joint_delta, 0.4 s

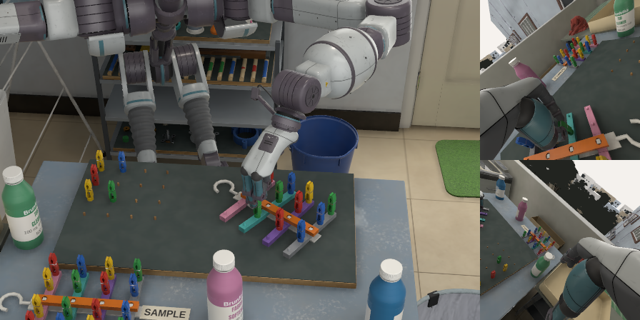R joints 154 81 -66 111 -86 104 -151, 550 -479 363, 0 0 -100, 100 0 0, 119, tips 21 -14 152, 30 130 154, 6 130 155. L joints 138 42 -94 96 92 -55 12, 833 65 90, 2 -3 -100, -72 70 -3, 1, tips 21 -43 152, 25 -73 155, 9 -55 79. Torso joints 277. Camera 2087 -288 1240, -76 19 -63, 25 97 -1

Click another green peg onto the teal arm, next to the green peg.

R500501500499500499499500 L517476502518470480579517t501511501i498489499m500501511
